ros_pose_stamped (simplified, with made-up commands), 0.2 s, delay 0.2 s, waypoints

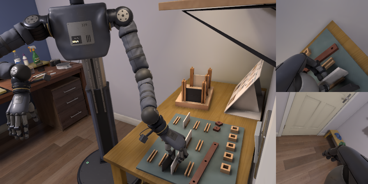R 484 -208 253, 0 0 -100, 100 0 0, 96, tips 15 -12 123, 21 106 124, 4 106 125, -13 107 122, -28 104 102. L 569 363 54, -12 9 -99, -61 -79 0, 12, tips 15 -33 124, 24 -61 126, 7 -60 126, -10 -41 66, -21 -39 59. Base. Camera 1176 178 664, -90 7 -42, 12 99 -9
right_pose: {position: {x: 0.4837, y: -0.2076, z: 0.2526}, orientation: {x: -0.707, y: -0.707, z: 0.000, w: 0.001}}
right_gripper: {position: 0.0960}
right_thumb: {thumb_x: 0.0149, thumb_y: -0.0120, thumb_z: 0.1231}
right_index: {index_x: 0.0211, index_y: 0.1056, index_z: 0.1242}
right_middle: {middle_x: 0.0039, middle_y: 0.1063, middle_z: 0.1253}
right_ring: {ring_x: -0.0125, ring_y: 0.1067, ring_z: 0.1216}
right_little: {little_x: -0.0281, little_y: 0.1044, little_z: 0.1022}
left_pose: {position: {x: 0.5689, y: 0.3633, z: 0.0536}, orientation: {x: -0.944, y: 0.322, z: 0.071, w: 0.026}}
left_gripper: {position: 0.0119}
left_thumb: {thumb_x: 0.0154, thumb_y: -0.0334, thumb_z: 0.1243}
left_index: {index_x: 0.0241, index_y: -0.0607, index_z: 0.1259}
left_middle: {middle_x: 0.0069, middle_y: -0.0601, middle_z: 0.1257}
left_ring: {ring_x: -0.0096, ring_y: -0.0406, ring_z: 0.0659}
left_little: {little_x: -0.0214, little_y: -0.0389, little_z: 0.0594}
base: {forward: 0.0000, left: 0.0000, turn_left: 0.000}

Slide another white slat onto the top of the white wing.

right_pose: {position: {x: 0.4835, y: -0.2078, z: 0.2526}, orientation: {x: -0.707, y: -0.707, z: 0.000, w: 0.000}}
left_pose: {position: {x: 0.5690, y: 0.3630, z: 0.0516}, orientation: {x: -0.944, y: 0.322, z: 0.069, w: 0.026}}
left_gripper: {position: 0.0060}
left_thumb: {thumb_x: 0.0154, thumb_y: -0.0374, thumb_z: 0.1243}
left_index: {index_x: 0.0241, index_y: -0.0547, index_z: 0.1259}
left_middle: {middle_x: 0.0059, middle_y: -0.0551, middle_z: 0.1257}
left_ring: {ring_x: -0.0097, ring_y: -0.0407, ring_z: 0.0654}
left_little: {little_x: -0.0206, little_y: -0.0388, little_z: 0.0585}
base: {forward: 0.0001, left: 0.0000, turn_left: -0.001}
